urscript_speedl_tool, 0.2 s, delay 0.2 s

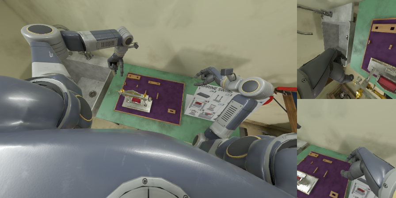R 260 460 291, -52 84 12, 23 0 97, 19, tips 15 23 125, 15 70 126, 6 43 74, -10 40 66, -21 39 60. L -204 559 409, -4 76 -65, 74 -41 -53, 37, tips 15 -11 125, 15 -82 126, 6 -43 74, -10 -40 66, -22 -40 59. Base. Head 13 68. Camera 824, 0 93 37, 100 0 0

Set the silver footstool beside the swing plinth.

halt
